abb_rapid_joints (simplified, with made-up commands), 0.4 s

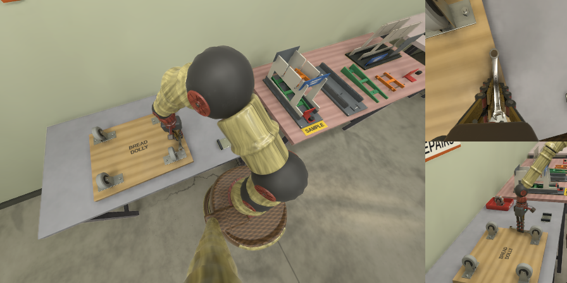R joints -32 7 33 102 -6 37 44, 462 253 50, 4 -4 -100, -13 -99 4, 13. Torso joints 239. Camera 35 177 800, 40 -13 -91, -29 -96 0
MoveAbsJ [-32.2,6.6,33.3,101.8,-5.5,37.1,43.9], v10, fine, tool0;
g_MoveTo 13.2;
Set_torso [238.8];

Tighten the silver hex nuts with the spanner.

MoveAbsJ [-31.1,5.8,33.1,102.4,-5.5,37.4,40.0], v30, fine, tool0;
g_MoveTo 0.3;
